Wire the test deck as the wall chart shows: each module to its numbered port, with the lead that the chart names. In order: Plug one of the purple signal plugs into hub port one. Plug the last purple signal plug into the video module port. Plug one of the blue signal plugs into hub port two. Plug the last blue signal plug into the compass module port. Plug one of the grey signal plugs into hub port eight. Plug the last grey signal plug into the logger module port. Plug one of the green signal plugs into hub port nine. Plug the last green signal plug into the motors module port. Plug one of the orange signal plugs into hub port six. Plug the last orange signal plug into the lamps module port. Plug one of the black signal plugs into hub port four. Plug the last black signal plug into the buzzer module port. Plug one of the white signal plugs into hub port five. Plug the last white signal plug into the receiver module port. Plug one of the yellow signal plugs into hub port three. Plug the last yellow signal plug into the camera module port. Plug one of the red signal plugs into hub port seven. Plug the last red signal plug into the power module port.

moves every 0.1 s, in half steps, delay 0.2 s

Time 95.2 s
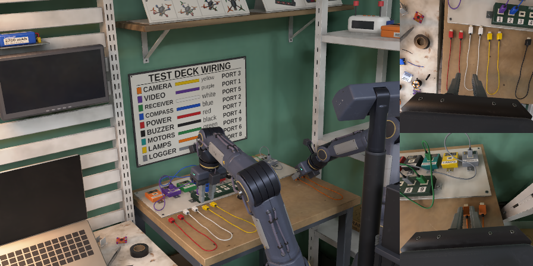C519 R590704699459569560582500557015e653626608 L496677601489598518585500553027e530625517

R498446499507490490500
R497428498515476478500
R483418493524456461500
R469424489533440447500
R446438483539430439500
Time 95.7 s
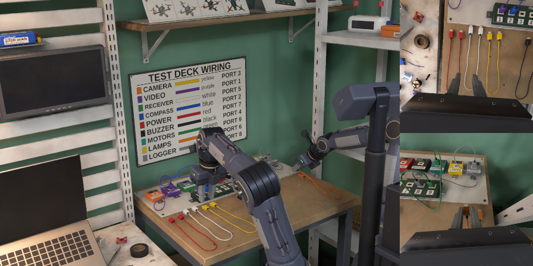C519 R588691699459569559570482569015e657626604 L496677601489598518585500553027e530625517

R430456479540430438500
R417474476540428438500
R415482472541428439500e456496516
R417490473541428439500
R415494472539428439500
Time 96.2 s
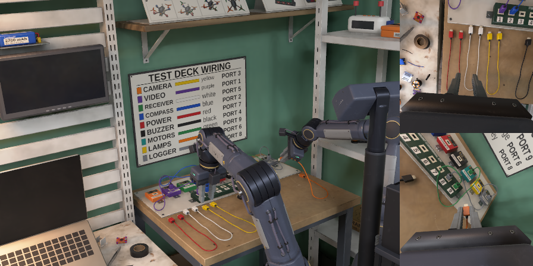C519 R570681693461571559496435576015e651625607 L496677601489598518585500553027e530625517

R413498472540426438500
R414500473539428439500
R415500472539426439500
R415502472537426438500
R417506473539426439500
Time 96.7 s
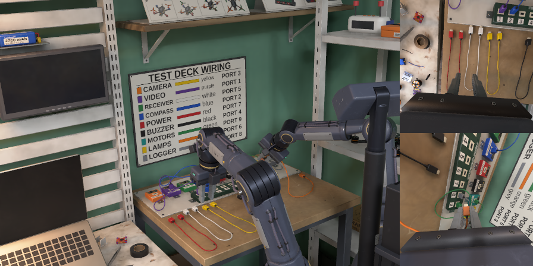C519 R548680687462572558424440525015e637626613 L496677601489598518585500553027e530625517

R419512477539426439500
R438526492538428441500
R464538510531436446500
R485534519522454464500
R490520518511474481500
